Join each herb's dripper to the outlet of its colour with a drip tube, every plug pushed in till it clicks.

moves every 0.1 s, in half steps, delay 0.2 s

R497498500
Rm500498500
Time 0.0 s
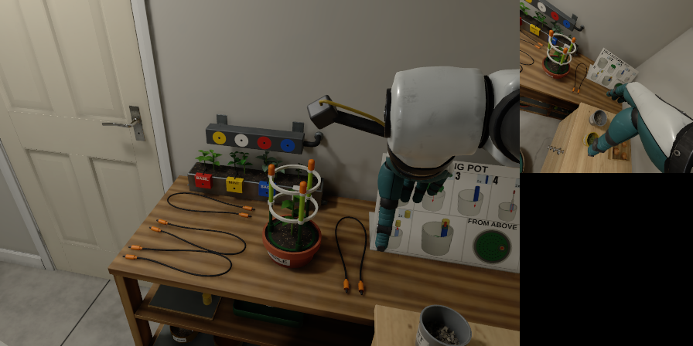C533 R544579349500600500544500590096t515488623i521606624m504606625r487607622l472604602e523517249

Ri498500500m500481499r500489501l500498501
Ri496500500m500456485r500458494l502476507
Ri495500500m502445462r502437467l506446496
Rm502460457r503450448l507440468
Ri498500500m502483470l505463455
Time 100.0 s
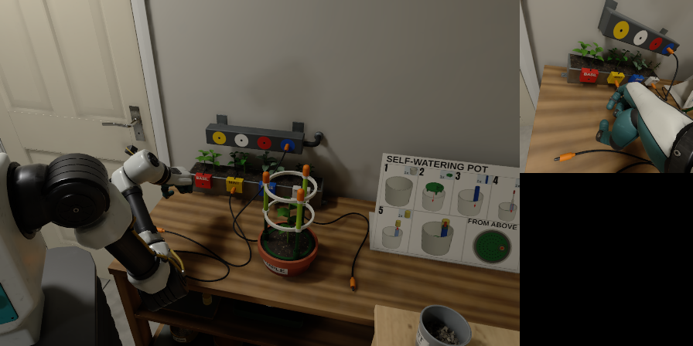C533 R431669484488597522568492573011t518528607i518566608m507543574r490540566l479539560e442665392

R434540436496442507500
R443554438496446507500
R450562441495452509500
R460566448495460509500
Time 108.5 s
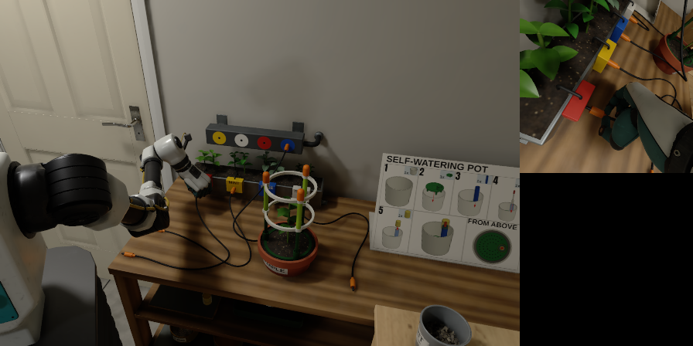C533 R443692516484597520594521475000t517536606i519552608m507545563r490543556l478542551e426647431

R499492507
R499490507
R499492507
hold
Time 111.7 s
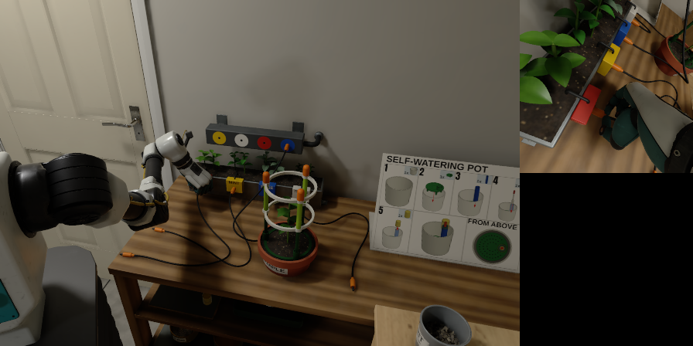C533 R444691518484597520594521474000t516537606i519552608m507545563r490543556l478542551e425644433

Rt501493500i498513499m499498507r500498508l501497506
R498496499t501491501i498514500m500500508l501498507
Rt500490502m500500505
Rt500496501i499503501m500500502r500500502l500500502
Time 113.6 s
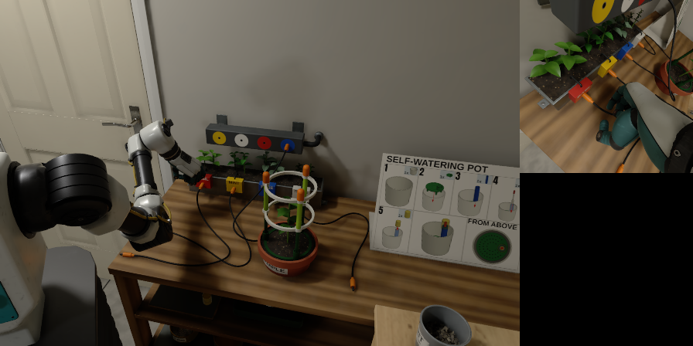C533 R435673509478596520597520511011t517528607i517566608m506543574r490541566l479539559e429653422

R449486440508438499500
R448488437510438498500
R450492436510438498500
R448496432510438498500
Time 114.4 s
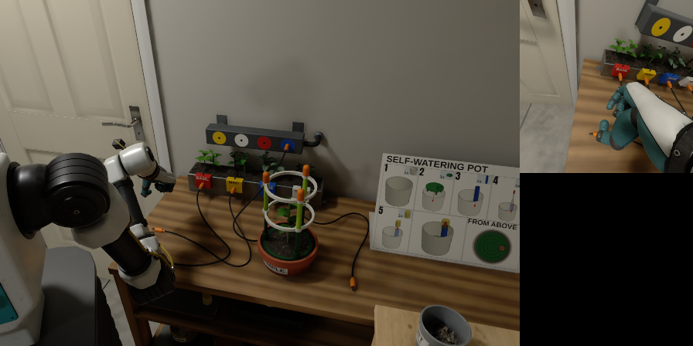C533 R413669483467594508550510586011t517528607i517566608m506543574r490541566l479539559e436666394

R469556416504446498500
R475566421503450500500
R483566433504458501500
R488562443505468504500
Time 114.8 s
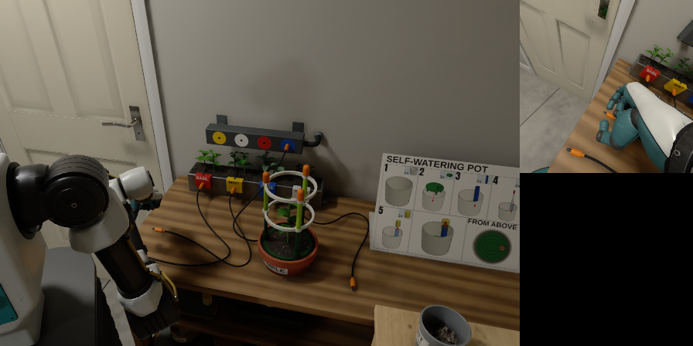C533 R405678465468595499508504600011t517528607i517566608m506543574r490541566l479539559e442667374

R493552452503476505500
R496538465503482505500
R497520482
hold
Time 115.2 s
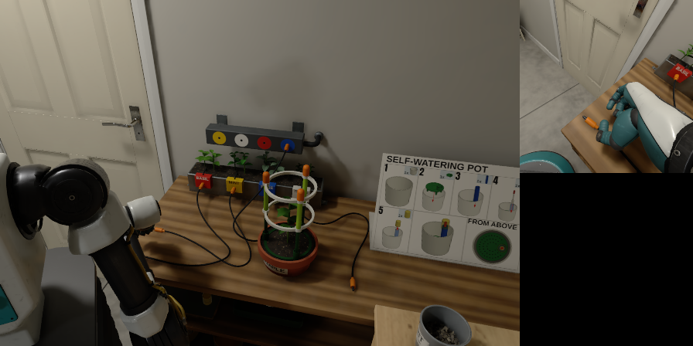C533 R402691452467594493483501598011t517528607i517566608m506543574r490541566l479539559e450663358

R497500500500500500500
hold
R497498500
R497500500
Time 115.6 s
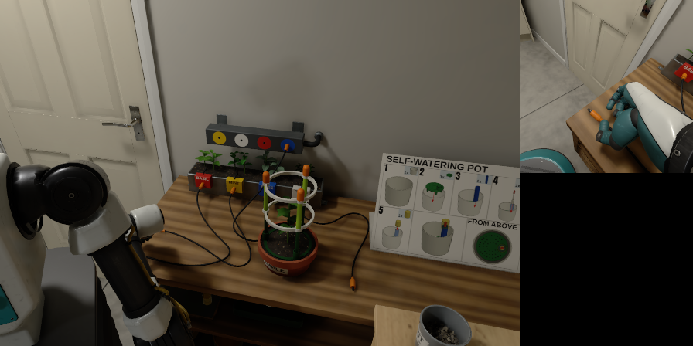C533 R402694449466594493479500598011t517528607i517566608m506543574r490541566l479539559e452662355

R497512500
R497524500
R497532500
R496532502
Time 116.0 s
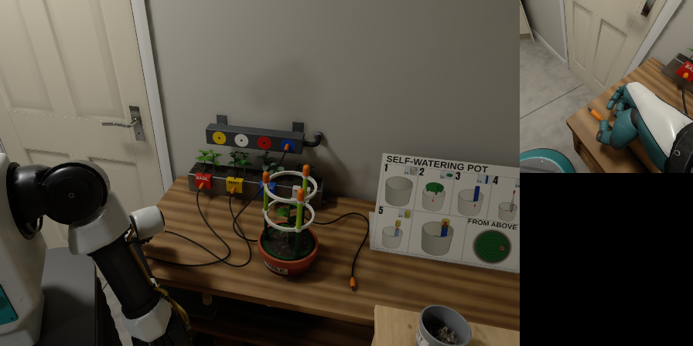C533 R402696449466594493479500598011t517528607i517566608m506543574r490541566l479539559e452662355

R497528500
R499524502
R499518502
R497512500
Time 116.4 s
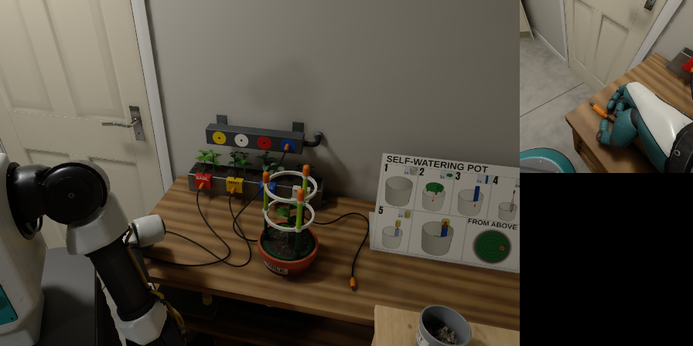C533 R402702449466594493479500598011t517528607i517566608m506543574r490541566l479539559e449663354

R497504500
hold
Rt500504500i501495500
hold
Rt500504500i501495500
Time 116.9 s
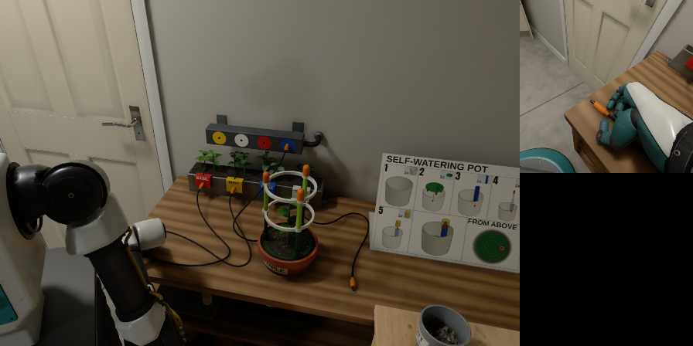C533 R402705450466594493479500598011t517528607i517566608m506543574r490541566l479539559e448663353

Ri500495500
Rt500502500i500495500
Rt500502500i501495500
Rt500503500i501495500
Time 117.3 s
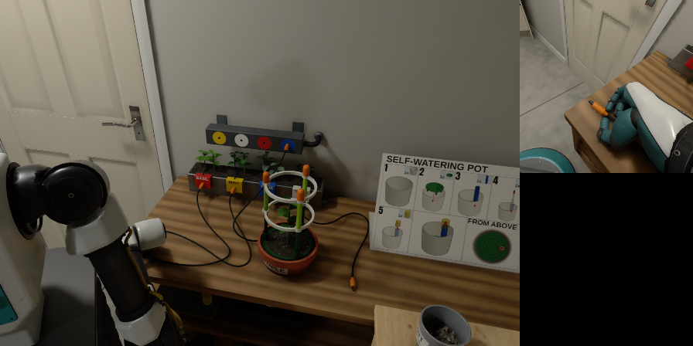C533 R402705450466594493479500598004t518532607i518560608m506543574r490541566l479539559e448663353

Rt500503500i501495500
Rt500503500i500499500
Rt500500499i500498499
Rt500503498i500495497m500500498r500500498l500500499
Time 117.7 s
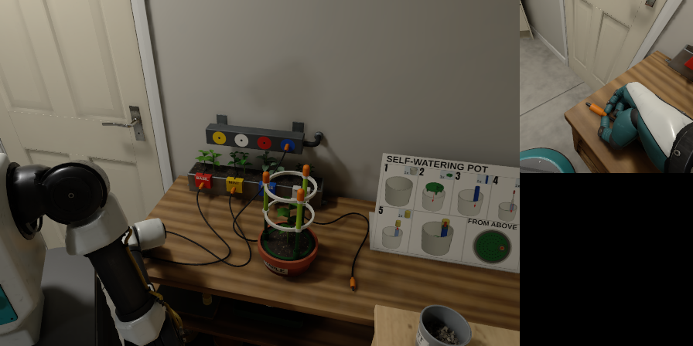C533 R402705450466594493479500598000t518535607i519554609m506543574r490541566l479539559e448663353

Rt500506497i501493496m500500497r500500497l501500497
Ri501493496m500500497
Ri501494497m500500497r500500497l501501497
Rt501503499i501496498m500500497r500500497
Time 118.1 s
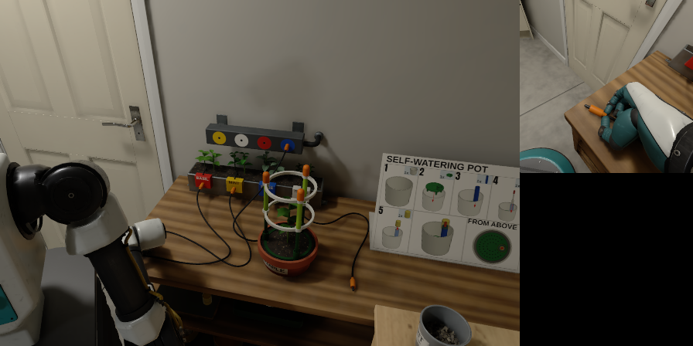C533 R402705450466594493479500598000t518535606i519553608m506543572r490541565l479539558e448663353

Rt500502499m500500497r500500497l500500498
Rm500500497r500500497l500500498
Rt500503499i500497498m500501498r500501498l500501499
hold
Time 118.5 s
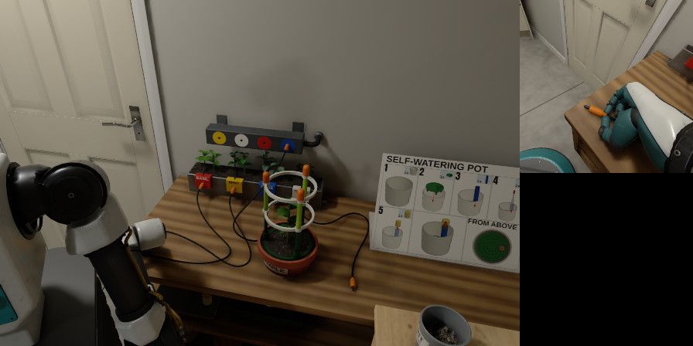C533 R402705450466594493479500598000t518535606i519553608m506543569r490541561l479540555e448663353

R497500500
R496502502
Ri501496498
Rt500504499l500500499
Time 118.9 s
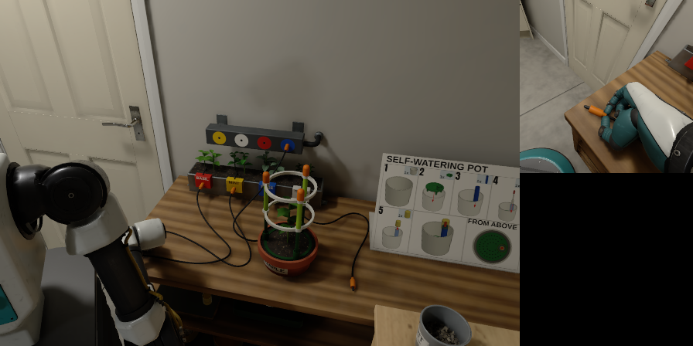C533 R402705450466594493479500598000t518535606i519553608m507544566r491541559l479541554e448663353

Rt500505498i501495497m500500499r499501499
Rm500500498r499501498l500501498
R499492502t501509496i502492495
R499476502t501512494i502489493m500500498
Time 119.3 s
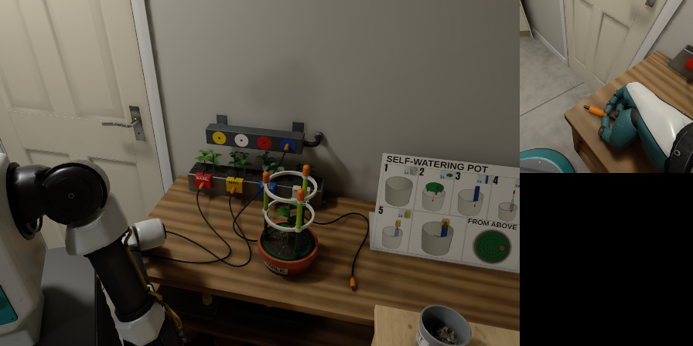C533 R402705450466594493479500598000t518535606i519553608m507544566r490542559l479541553e448663353

R502458510501506496500r500501499l500500499
R513448525502514491500
R523438541502524489500m500501499r500501499
R532428551505532485500i501489493
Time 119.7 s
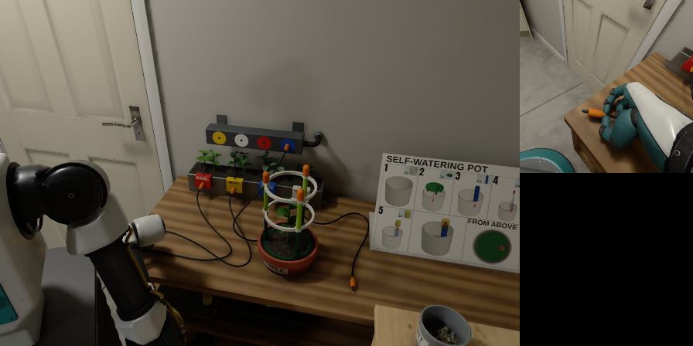C533 R402701451467594494480500598000t517536606i521552608m507544564r490542557l478542552e448663354

R539422559506540487500t502510495i501490494r500500499
R545424562509544489500t502511494i501489493
R552424565511548491500
R558430565509552492500
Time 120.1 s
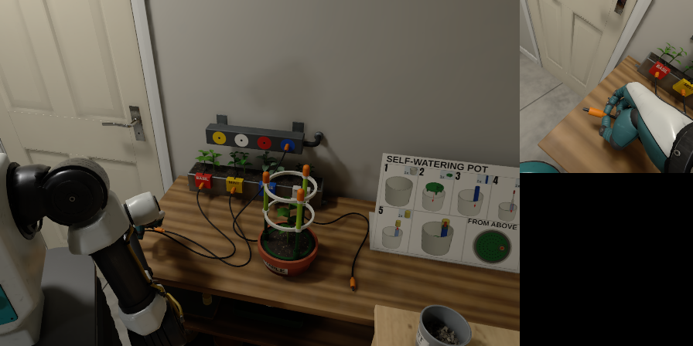C533 R410687461475597503503498600000t517536606i519552608m507545563r490543556l478541551e447665363

R564438563508552494500
R571446561511554493500
R578456556512554492500
R582462555511554491500
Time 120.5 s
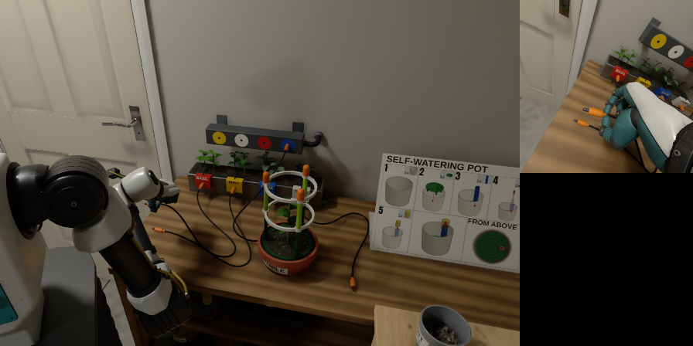C533 R423672475484597517538490592000t517536606i520552608m507545563r490543556l478541551e448665378

R588464554510554488500
R590468551510554488500
R593470548510554488500
R594470544508554488500
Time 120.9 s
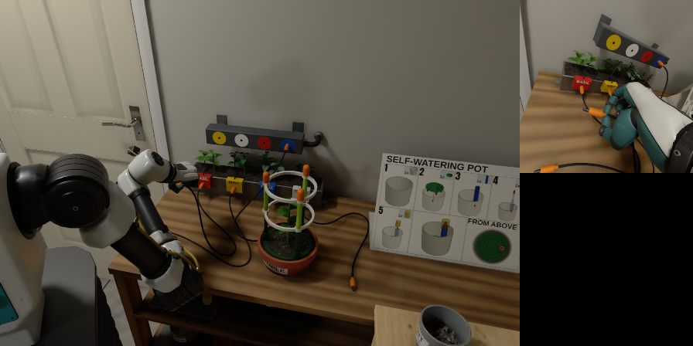C533 R441664487499596528570480569000t517536606i520552608m507545563r490543556l478541551e453662392

R595470542505554488500
R597470541503554487500
R598472539503554487500
R598472536502552489500
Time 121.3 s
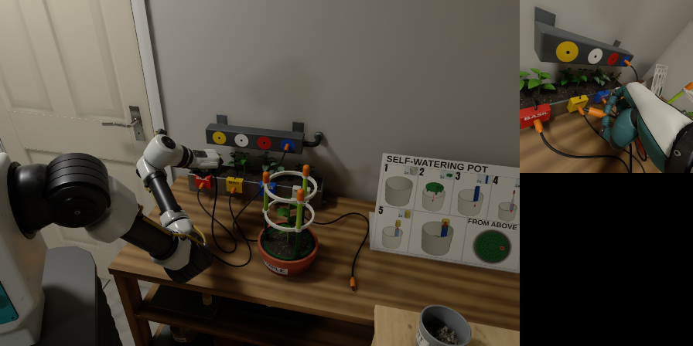C533 R463658497519593531589471535000t517536606i520552608m507545563r490543556l478541551e455656406

R593472530501548490500
R586474526501542490500
R570480520499534492500
R558482515500526494500
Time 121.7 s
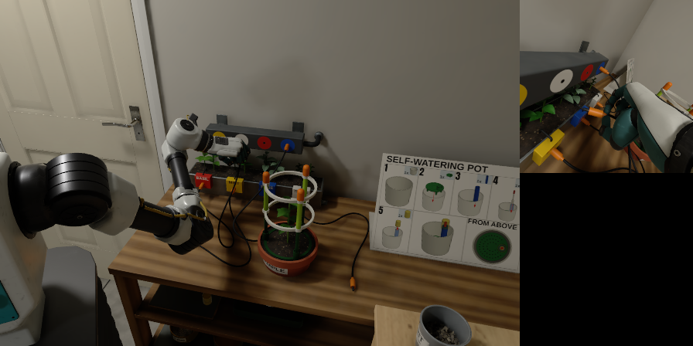C533 R485652505536591521593463499000t517536606i520552608m507545563r490543556l478541551e454647421

R538486508500516497500
R516490500t501508496i500492495
R501494496501502498500t501505498i500494497
hold
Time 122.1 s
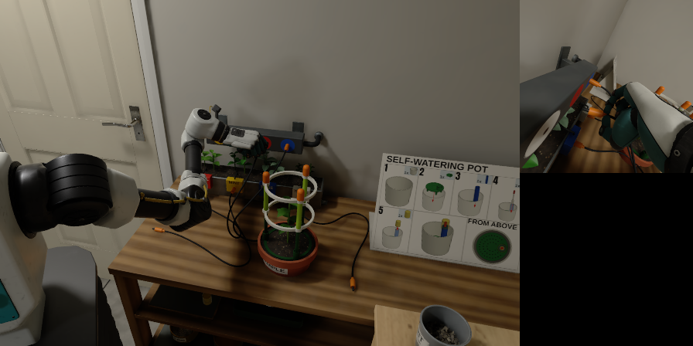C533 R498649509543589513590460481000t517536606i520552608m507545563r490543556l478541551e452640430

hold
R498498499
hold
hold
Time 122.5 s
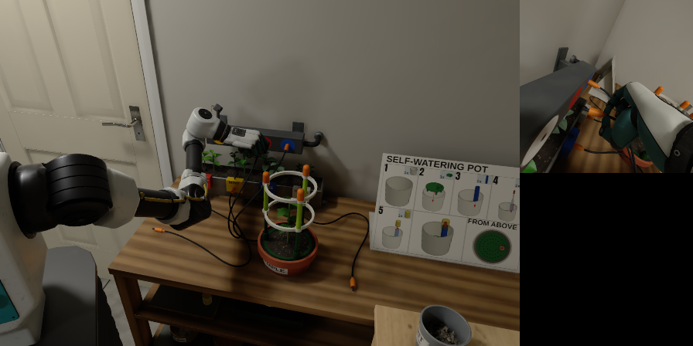C533 R498648508544589513589459479000t517536606i519553608m507545563r490543556l478541551e452640430

hold
hold
hold
hold
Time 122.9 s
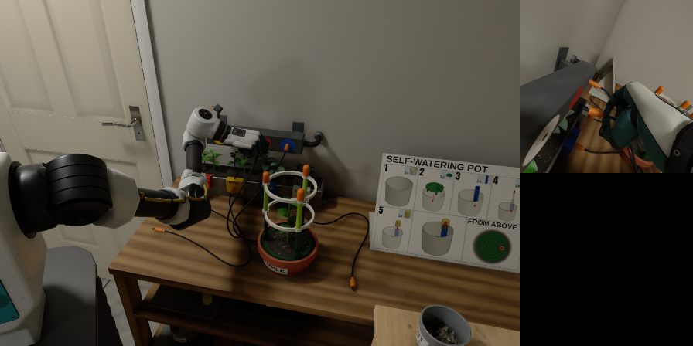C533 R498649509544589513589459480000t517536606i519553608m507545563r490543556l478541551e452640430

R502492501503502500500
R503490508506504500500
R504490511506504500500
R505492510506504500500
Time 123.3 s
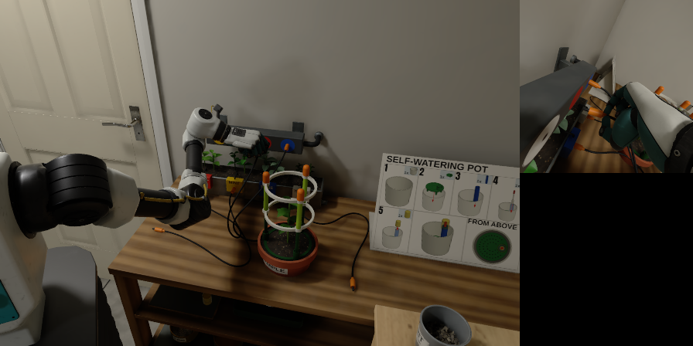C533 R499648509544589513589460479000t517536606i519553608m507545563r490543556l478541551e452639430

R505492507507504498500
R503490505
R502494504
R500494506
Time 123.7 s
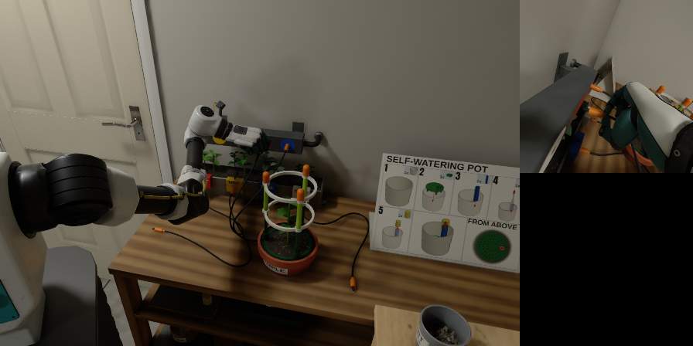C533 R500647512545588516588460474000t517536606i519553608m507545563r490543556l478541551e450637433

R500496506
R500496506
R499496504
R499498504
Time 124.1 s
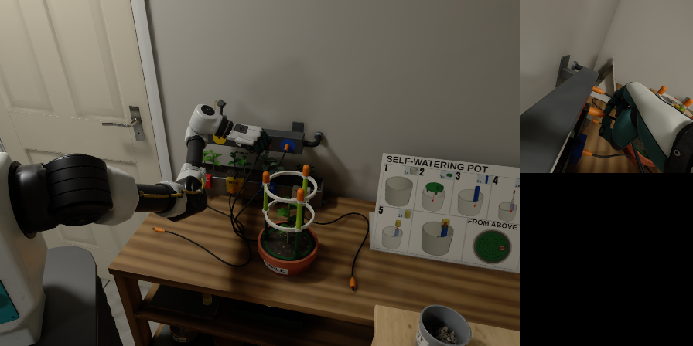C533 R500647513545588516588460474000t517536606i519553608m507545563r490543556l478541551e449636434

R499500507t502507497i501493496
R498500509t502508496i501492495
R498498509t502509495i502491494
Rt502510495i502490494
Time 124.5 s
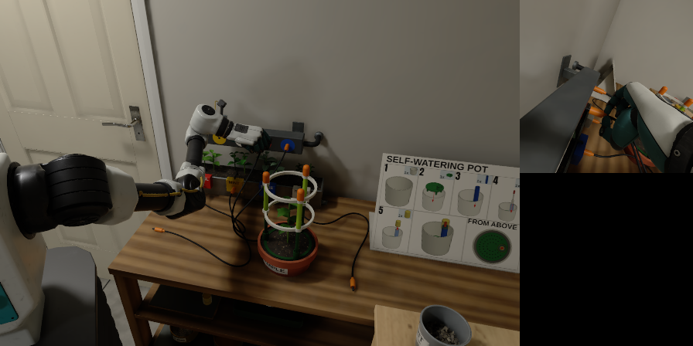C533 R501647514545588516588460474000t516536606i519553608m507545563r490543556l478541551e448635436

Rt503511494i503489493
Rt503512494i502488493
Rt503514493i503486491
R498498509500500500500t504518490i504483488
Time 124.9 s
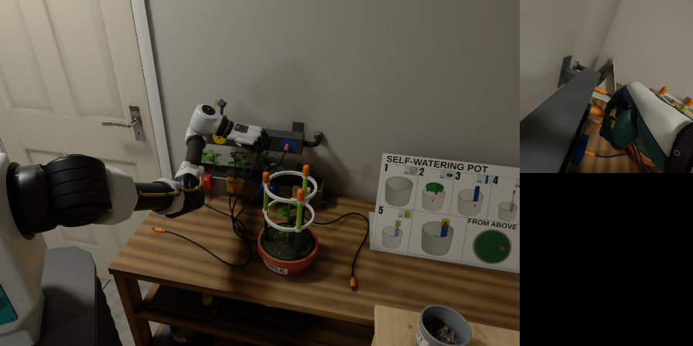C533 R501647515545588516588460473000t516536606i519553608m507545563r490543556l478541551e448635436

R497498513t504519489i504482487
R497498516
R496498517
R497498519
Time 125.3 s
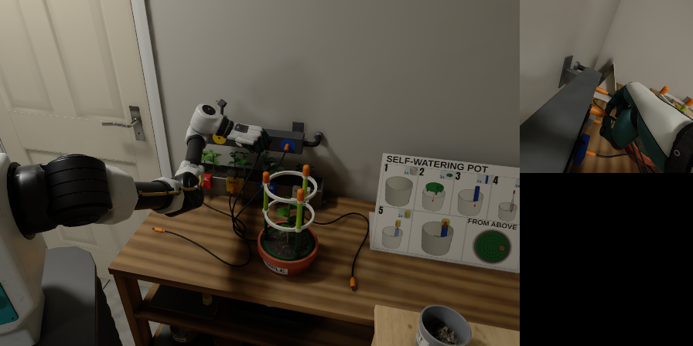C533 R501648515545588516588460473000t516537606i519553608m507545563r490543556l478541551e447634437

hold
hold
hold
R497496519
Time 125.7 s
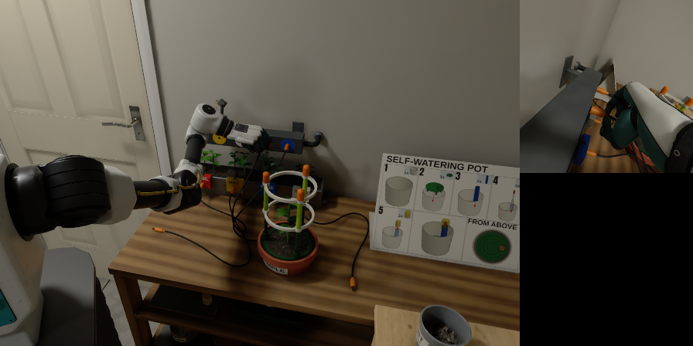C533 R501648516545588516587460473000t516537606i519553608m507545563r490543556l478541551e446633438

R499494523
R499496520
R496496523
hold
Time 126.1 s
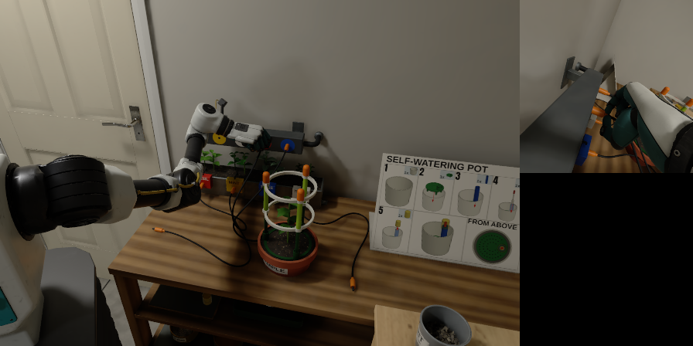C533 R501647517545588516587460473000t516537606i519553608m507545563r490543556l478541551e446632439

hold
R497498513
R496498505
R497498497
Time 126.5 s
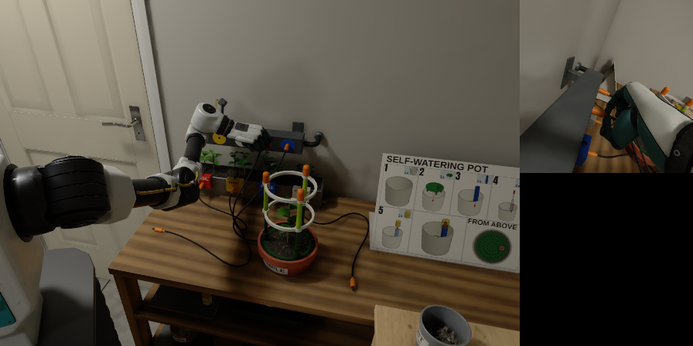C533 R501647517545588516587460473000t516538606i519553608m507545563r490543556l478541551e445632439

R495498493
R495498493
R497498492
hold
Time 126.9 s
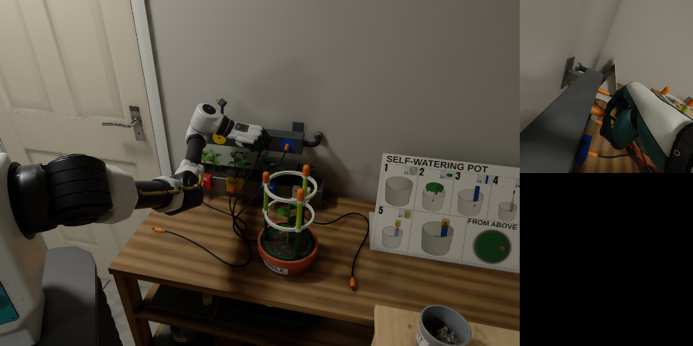C533 R501647516545588517588460473000t516537606i519553608m507545563r490543556l478541551e447634437

hold
hold
R497496497
R499496502
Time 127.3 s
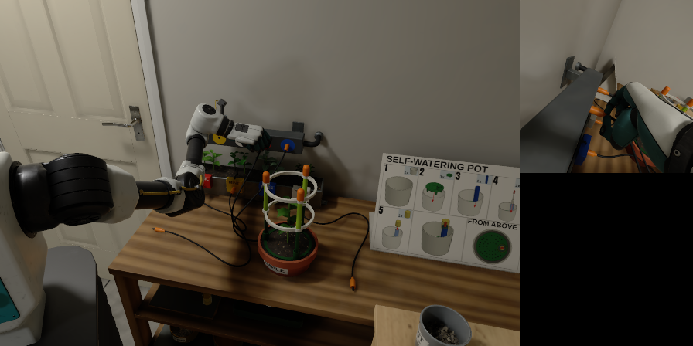C533 R501648516545588517588460474000t516537606i519552608m507545563r490543556l478541551e448635436

Rt504512493i503489492m500500502r500499502l500499501
R497498500t502501498i500502497m500497505r500498506l501499503
Rt502492501i499512500m500499507l501498507
R498496499t501490502i498513500m500499509r500499507
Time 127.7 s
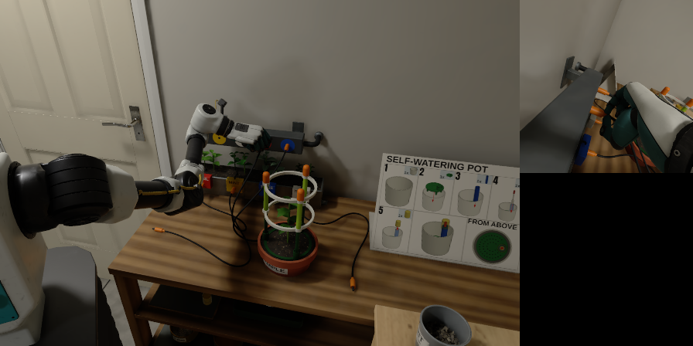C533 R501647516545588516588460473000t516537606i519553608m507545564r490542557l478541552e447634437

Rt501490502i499511501r500499505
Rt500497500i499504500r500499503l500500502
Rl500500502
Ri500499500
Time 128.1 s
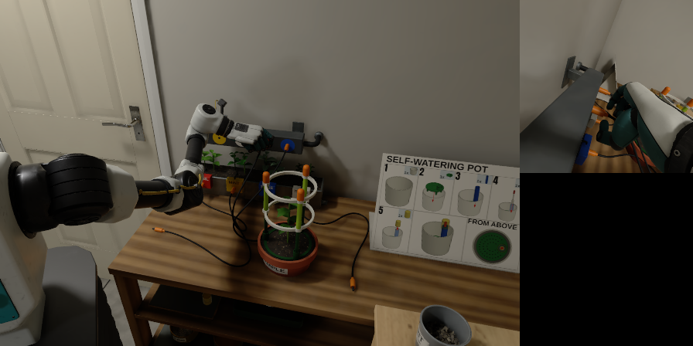C533 R501648517545588516588460474013t517527607i517567608m507543574r490540565l479539558e447634437

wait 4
R500494494
hold
R500494494
hold
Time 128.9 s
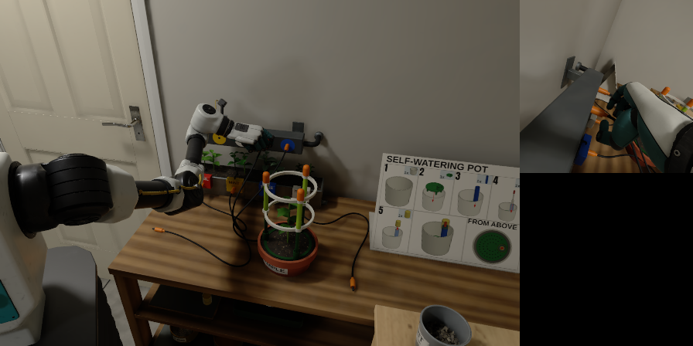C533 R501647516545588516588460474012t517528606i517566608m507543574r490540566l479539560e447634437

hold
R497480492
R498464487
R497460485495492503500
R496464486487482510500
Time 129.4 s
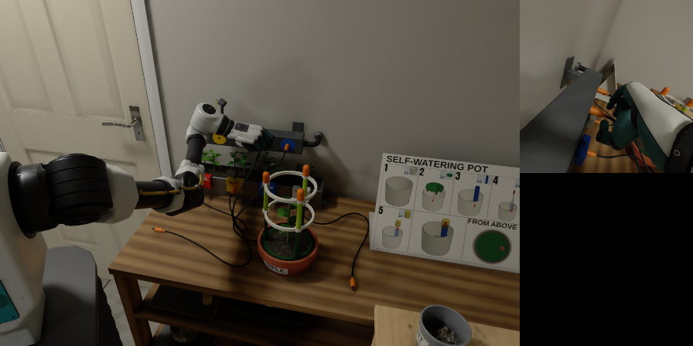C533 R501646516545588516588460474012t517528606i517566608m507543574r490540566l479539560e448634437

R498472487479472516500
R499478489472462521500
R498480487468456522500
R498480487468452522500
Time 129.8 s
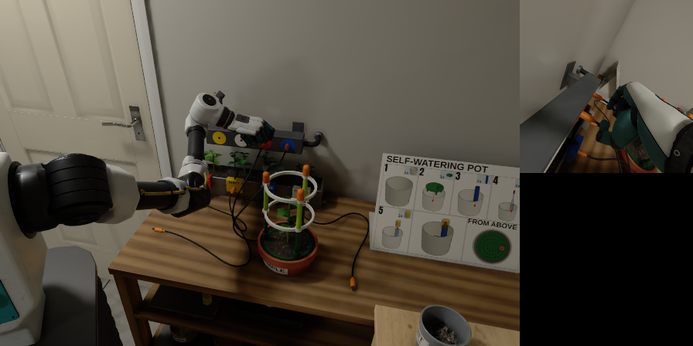C533 R500640514537592513593464488012t517528606i517566608m507543574r490540566l479539560e453634435

R496482486468450522500
R496482486468450522500
R495482485469450521500
R493482484471450522500
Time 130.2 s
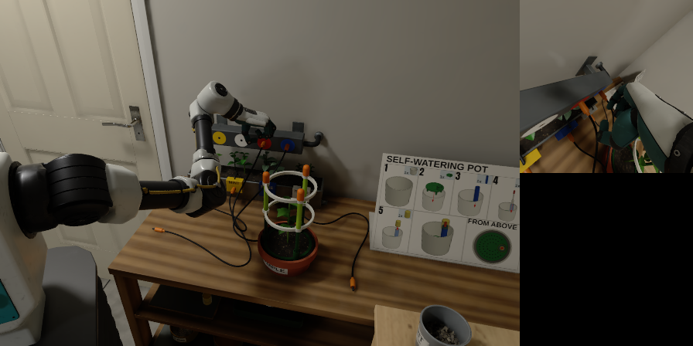C533 R499637511519598500594482527012t517528606i517566608m507543574r490540566l479539560e463630431

R493484481471448522500
R493484481473448522500
R491488479473448522500
R490490478475446523500
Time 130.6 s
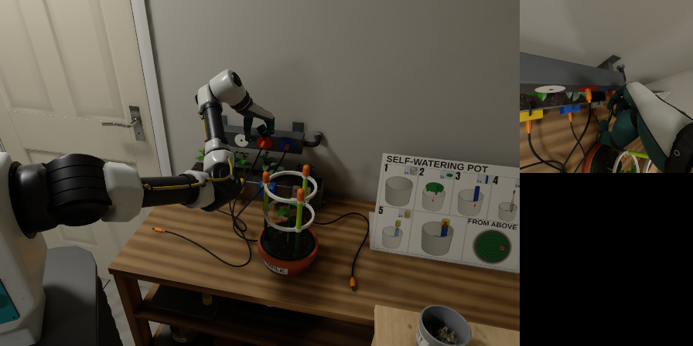C533 R498634507506598482578506562012t517528606i517566608m507543574r490540566l479539560e472623429

R490494475478446523500
R490496475480446523500
R490500475482446524500
R490504475485448524500
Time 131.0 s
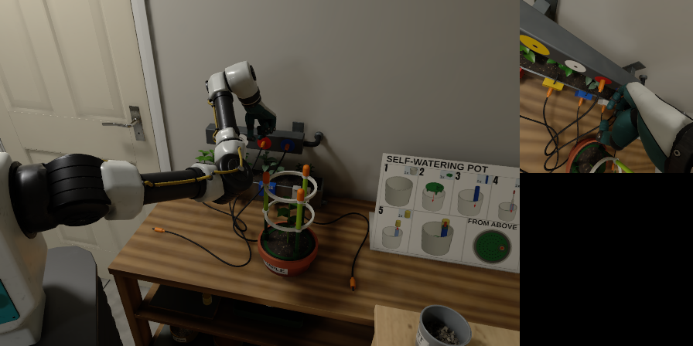C533 R496633502501594465546530584012t517528606i517566608m507543574r490540566l479539560e479616427

R490508475487452521500
R490510478489456519500
R490512481493464518500
R492510485495474515500
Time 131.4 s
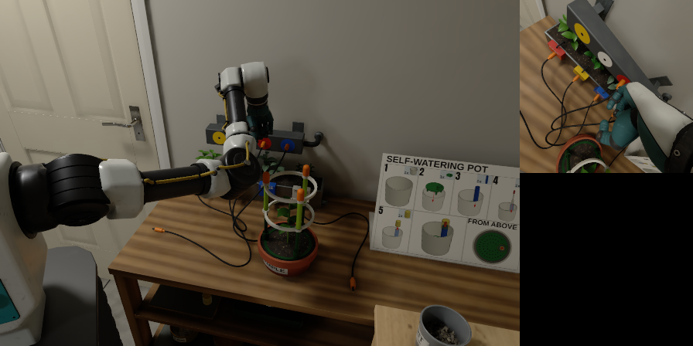C533 R494634497501589455505545589012t517528606i517566608m507543574r490540566l479539560e483611424

R496504489496486507500
hold
hold
hold
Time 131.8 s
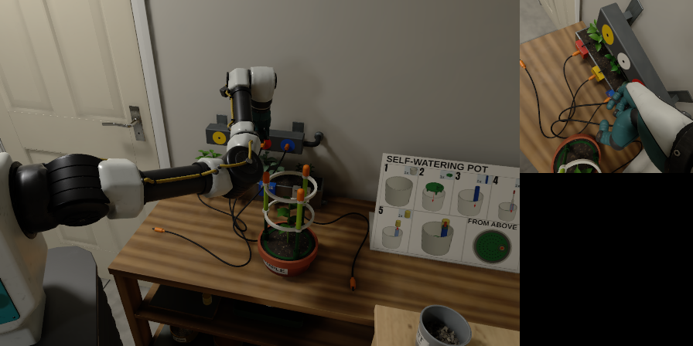C533 R493637494502587451483549586012t517528606i517566608m507543574r490540566l479539560e484610424

hold
hold
B499497498
B497492496
R501498496 B495487493
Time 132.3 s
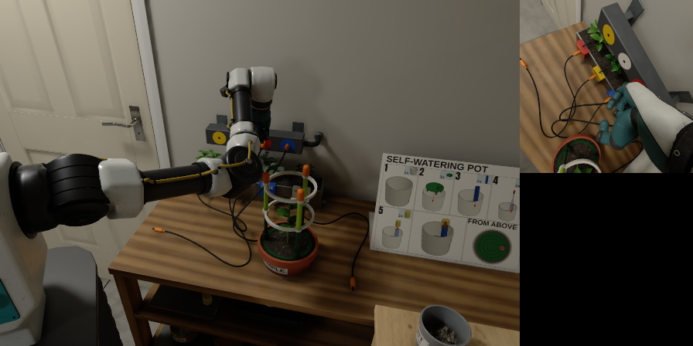C533 R493637494502587451483549586012t517528606i517566608m507543574r490540566l479539560e484610424

B493482490
B490477486
B489473484
B488469483
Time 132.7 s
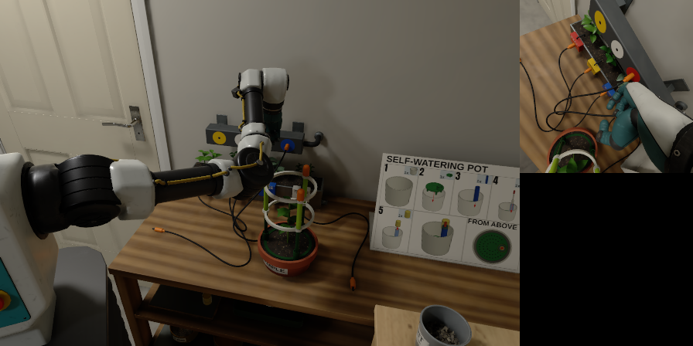C533 R503637492501587451485549586012t517528606i517566608m507543574r490540566l479539560e491610422

B486467481
B485465480
B485463479
B485462478
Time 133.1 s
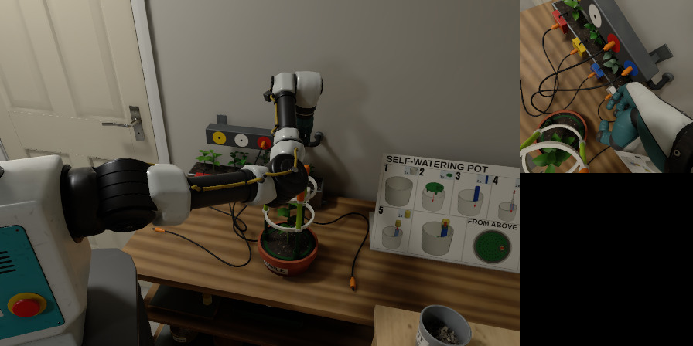C533 R526637484498587451490549587012t517528606i517566608m507543574r490540566l479539560e509610416

B485463478
B485465480
B486466481
B487468482
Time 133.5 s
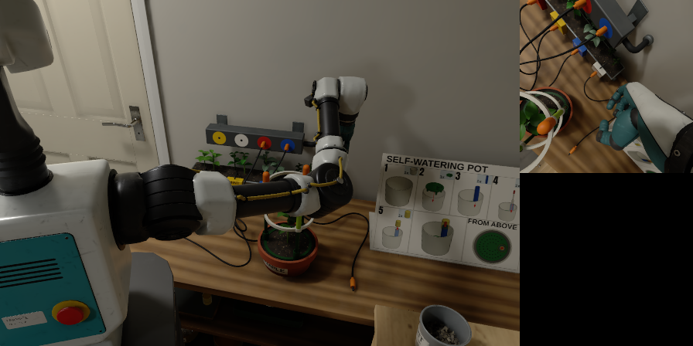C533 R552637474495587451495549587012t517528606i517566608m507543574r490540566l479539560e530610407

B489472484
B490476486
B492481489
B494486492
